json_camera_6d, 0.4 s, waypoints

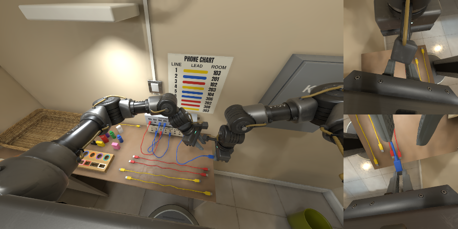R 233 223 600, 0 70 72, 17 -70 69, 10. L 155 156 585, 59 68 43, -47 73 -50, 25. Base. Camera 1571, 0 -70 -72
{"right": {"position": [0.233, 0.223, 0.600], "rotation": [-0.985, -0.126, 0.118, 0.173, -0.705, 0.688], "gripper": 0.010}, "left": {"position": [0.155, 0.156, 0.585], "rotation": [0.651, -0.094, -0.753, -0.472, 0.727, -0.498], "gripper": 0.025}, "base": [0.000, 0.000, 0.000]}

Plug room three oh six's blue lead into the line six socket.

{"right": {"position": [0.233, 0.223, 0.600], "rotation": [-0.985, -0.127, 0.118, 0.173, -0.705, 0.688], "gripper": 0.000}, "left": {"position": [0.176, 0.180, 0.574], "rotation": [0.652, -0.372, -0.661, -0.241, 0.725, -0.646], "gripper": 0.025}, "base": [0.000, 0.000, 0.000]}
